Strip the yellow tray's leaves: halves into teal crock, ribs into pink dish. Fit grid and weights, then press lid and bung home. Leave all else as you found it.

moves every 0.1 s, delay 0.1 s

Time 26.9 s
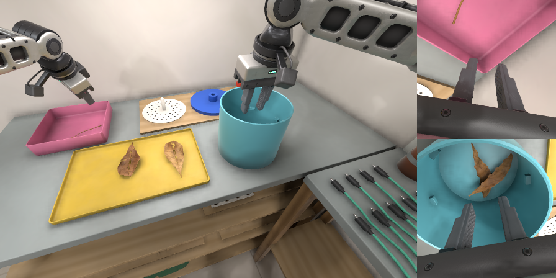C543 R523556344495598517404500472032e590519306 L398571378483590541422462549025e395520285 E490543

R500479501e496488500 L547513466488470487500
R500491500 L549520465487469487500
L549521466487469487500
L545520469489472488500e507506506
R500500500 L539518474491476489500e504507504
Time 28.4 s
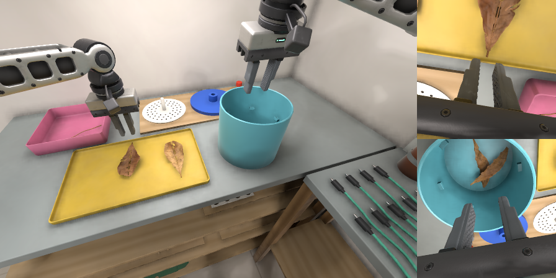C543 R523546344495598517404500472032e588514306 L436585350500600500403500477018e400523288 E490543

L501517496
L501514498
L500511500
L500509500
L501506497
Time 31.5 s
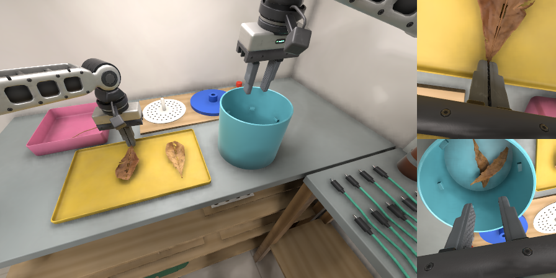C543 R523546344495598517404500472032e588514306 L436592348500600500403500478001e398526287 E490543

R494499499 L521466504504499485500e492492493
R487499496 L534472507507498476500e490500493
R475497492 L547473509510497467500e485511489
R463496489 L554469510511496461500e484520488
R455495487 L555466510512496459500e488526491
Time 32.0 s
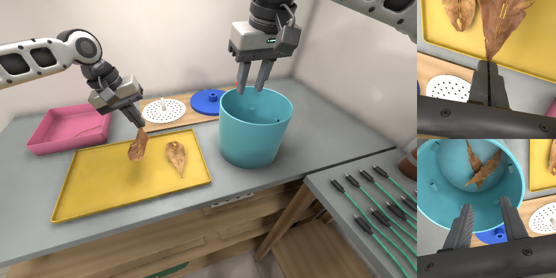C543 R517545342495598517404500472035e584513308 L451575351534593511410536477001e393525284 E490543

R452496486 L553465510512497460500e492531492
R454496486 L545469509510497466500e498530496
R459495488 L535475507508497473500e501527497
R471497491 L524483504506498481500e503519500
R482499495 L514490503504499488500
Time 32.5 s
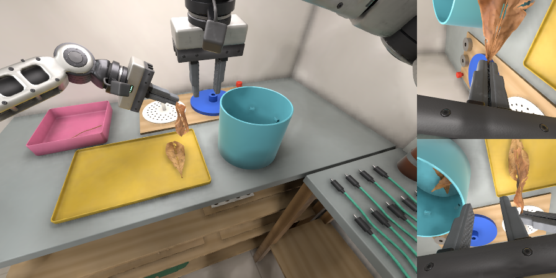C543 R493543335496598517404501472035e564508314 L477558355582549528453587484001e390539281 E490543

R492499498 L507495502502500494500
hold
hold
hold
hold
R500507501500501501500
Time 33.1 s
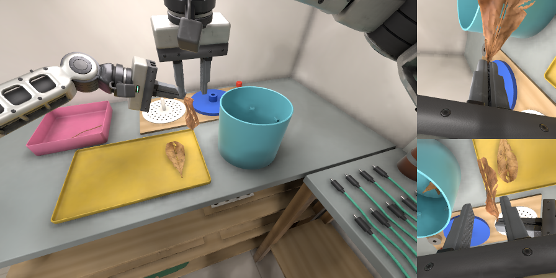C543 R488542334495598517404500472035e559507314 L480555356587539530463592487001e391543281 E490543

R499514501501502501497
R499519502
R499519503501501501497
R499518503
R499514502500500500497
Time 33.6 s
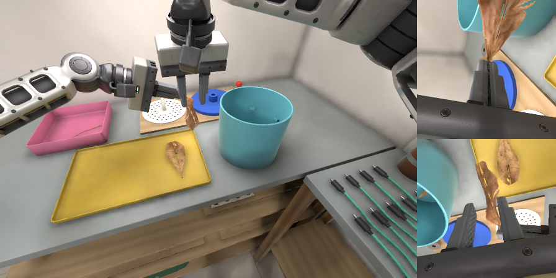C543 R487550335494598518403499474029e560511315 L480555356587539530463592487001e391543281 E490543

R499508501
hold
hold
R500499500500500500497
hold
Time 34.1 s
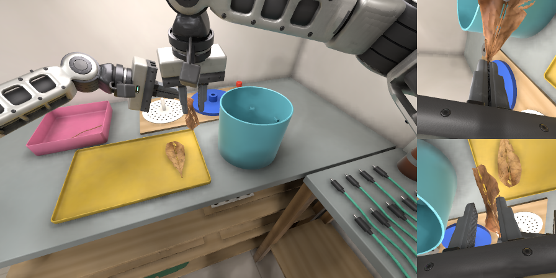C543 R487553335495598518403499474026e560513316 L480555356587539530463592487001e391543281 E490543

R500500500500500500497
hold
R500500500500500500497
hold
R500500500500500500497
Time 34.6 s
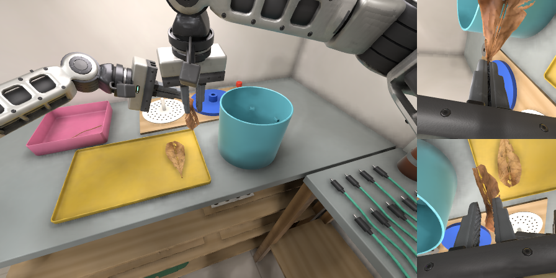C543 R487553335495598518403499474017e560513316 L480555356587539530463592487001e391543281 E490543

hold
R500500500500500500497
hold
R500500500500500500497
R499499500
R497499499
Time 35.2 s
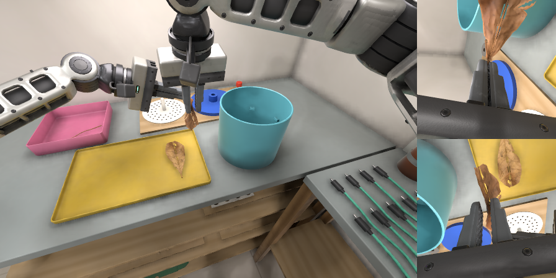C543 R487553335495598518403499474012e560513316 L480555356587539530463592487001e391543281 E490543

R494498498
R492498498
R493498498
R495498499
hold
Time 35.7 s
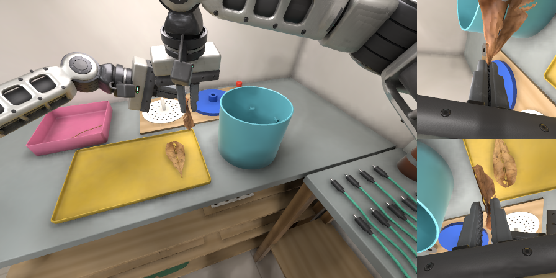C543 R484553334495598518403500474012e558512316 L480555356587539530463592487001e391543281 E490543

hold
hold
R500493500e501493498
R502485500
R513480503
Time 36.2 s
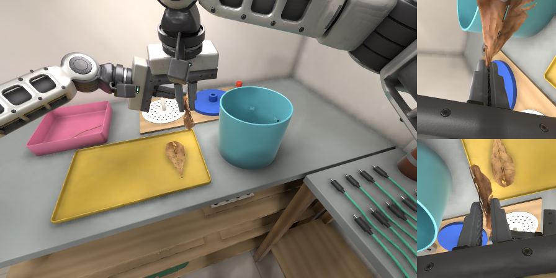C543 R484551334495598518403499474012e557511316 L480555356587539530463592487001e391543281 E490543

R527481506 L500500500501500500500
R542490510499499500500 L501499498504501501500
R553499513 L501497496508503502500
R559504514 L501494492516505503500
R558506513499499499500e547509483 L502491488524508505500
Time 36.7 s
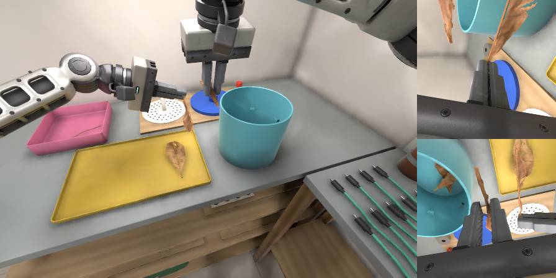C543 R501544338494598518404499474012e572510312 L481555355587538531462592494001e391543280 E490543

R552511511 L503488483533512507500
R544518510 L504486480540514509500
R528531507 L504485478543515509500e492510488
R511541503 L505484478545516509500
R502546500 L505485477545515510500
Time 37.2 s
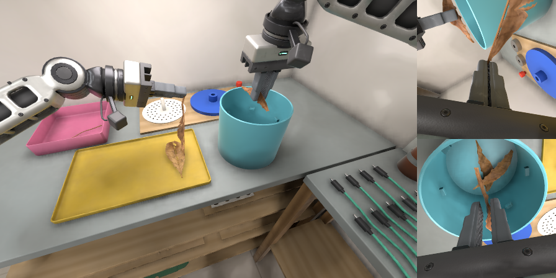C543 R526553344494598517404499473012e592518304 L482548346590529533457570557001e386548275 E490543

R500544500 L505488477545515510500
R500533500 L507493477546514511500
R499522500500500500520 L508499478547512511500e499516490
R499511500 L509505478547510511500e499515489
L510510479547508511500e500518488
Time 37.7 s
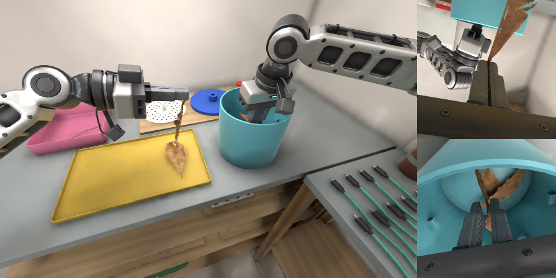C543 R527573344495598517404500473014e594526303 L485543333594519529473491596001e385556269 E490543

L512514480547507511500e502520487
L512515480547507511500
L512515480546506511500
L511515480544506511500
L509512483538505509500
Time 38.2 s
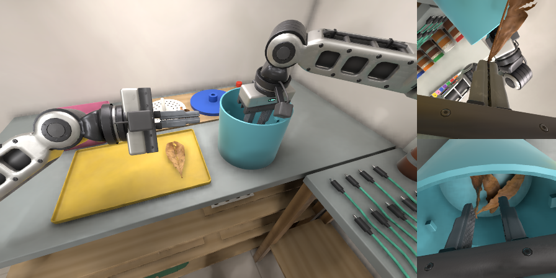C543 R526574344495598517404500473032e594527303 L491550322595512530493416554001e387568262 E490543

L507510487530504507500
L505507491521503505500e501506495
L503504495513502503500
hold
L501501499
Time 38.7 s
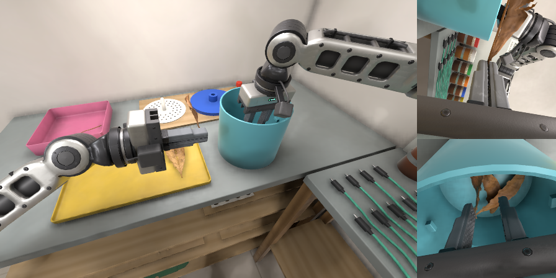C543 R527574344495598517404500473032e594527303 L495555315596508528506400506001e388573258 E490543

L500501499500500500500
L500500500
R500499500
R500493500
R500484500e499490500
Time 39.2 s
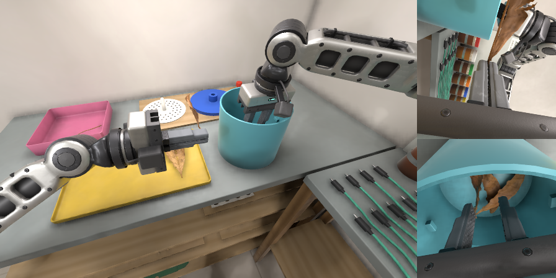C543 R527574344495598517404500473032e594526303 L495555315596507528506400505001e388573258 E490543

R500469500
R500456500
R496449499500499500500
R489449497500499499503
R472464492500499499500
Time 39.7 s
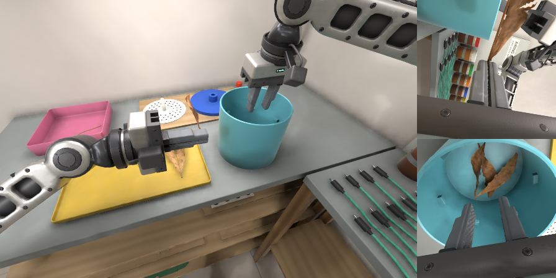C543 R526555344495598517404499472032e592519304 L495555315596508528506400505001e388573258 E490543

R455481487501499499500e466482515
R446491485e460483515
R445494485501499500500
R448496485501498500500
R454495487501498500500
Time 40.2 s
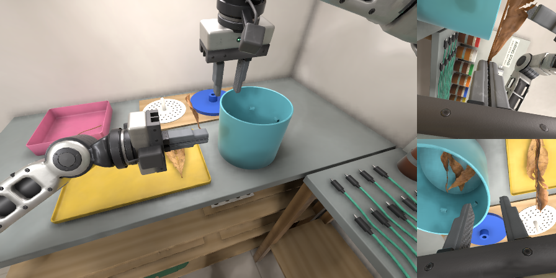C543 R503544337496598518405501470035e573509312 L495555315596508528506400505001e388573258 E490543

R466496491
R479498494
R491500497
hold
hold
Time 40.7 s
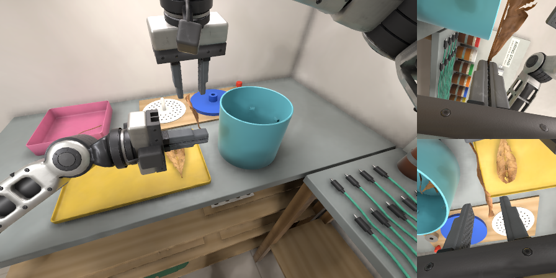C543 R487542333496598519405502469035e558506314 L495555315596508528506400505001e388573258 E490543

hold
hold
R500506502500499500500
R499512503500499500497
R499517503
R499518503501500500497
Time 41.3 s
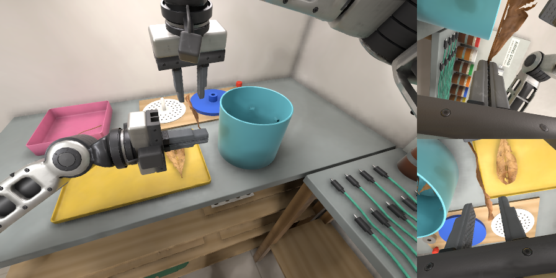C543 R486546334496598518405502468032e559508315 L495555315596508528506400505001e388573258 E490543

R499516504
R499513503500499500497e500503501
hold
R500502500
hold
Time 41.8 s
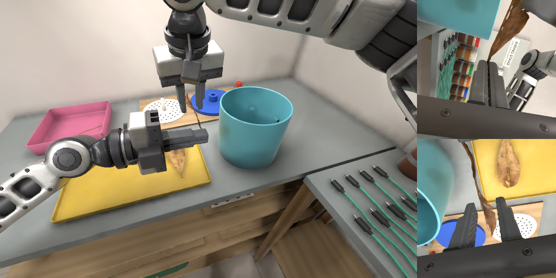C543 R486552335496598519406502467026e559511316 L495555315596508528506400505001e388573258 E490543

R500500500500500500497
R500500500500500500496
R500500500500500500497
hold
R500500500500500500497
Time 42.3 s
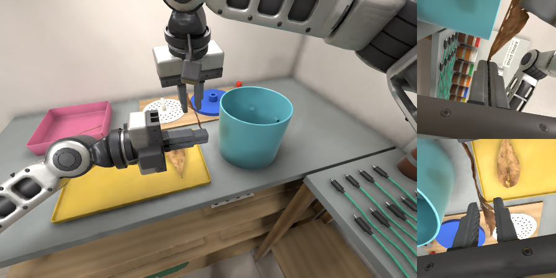C543 R486552335495598519406502467020e559511316 L495555315596508528506400505001e388573258 E490543

hold
R500500500500500500497
hold
R500500500500500500497
hold
